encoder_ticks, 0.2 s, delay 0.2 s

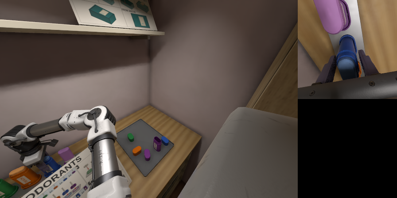R joints 25 103 -105 83 -76 77 153, 806 150 92, 1 0 -100, -99 15 -1, 50. Torso joints 688. Base. Head -42 31. Camera 237 -61 654, 64 -58 -51, -67 -74 0
2333,3215,854,2996,1185,2923,3794,50,688,0,0,2048,1565,2396

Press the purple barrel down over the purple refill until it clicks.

2339,3245,878,2995,1211,2951,3787,50,688,0,0,2048,1565,2396
